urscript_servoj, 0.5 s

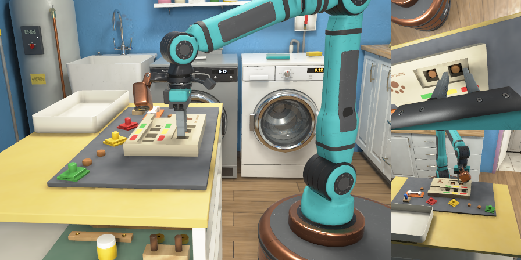R joints -25 -5 113 0 72 27, 543 225 64, 0 0 -100, 4 100 0, 34. Camera 434 1238 385, 7 -95 -30, -100 -6 -3
servoj([-0.4386, -0.0841, 1.9706, -0.0034, 1.2541, 0.4779])
rq_move(176)

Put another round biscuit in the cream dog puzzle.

servoj([-0.4492, 0.0637, 1.7631, -0.0032, 1.3147, 0.4882])
